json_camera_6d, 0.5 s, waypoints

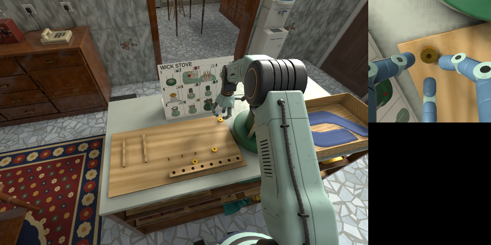R 203 -43 887, 0 65 76, -51 65 -56, 32, tips 0 -29 146, 18 11 145, -19 11 145. Base. Head -12 50. Camera 1534, 0 -64 -77
{"arm": {"position": [0.203, -0.043, 0.887], "rotation": [0.859, 0.385, -0.337, -0.511, 0.652, -0.559], "gripper": 0.032, "thumb": [0.000, -0.029, 0.146], "index": [0.018, 0.011, 0.145], "middle": [-0.019, 0.011, 0.145]}, "base": [0.000, 0.000, 0.000], "head": [-0.211, 0.872]}

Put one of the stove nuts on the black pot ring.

{"arm": {"position": [0.203, -0.039, 0.893], "rotation": [0.858, 0.387, -0.337, -0.513, 0.653, -0.557], "gripper": 0.038, "thumb": [0.000, -0.027, 0.147], "index": [0.023, 0.014, 0.147], "middle": [-0.024, 0.014, 0.147]}, "base": [0.000, 0.000, 0.000], "head": [-0.212, 0.871]}
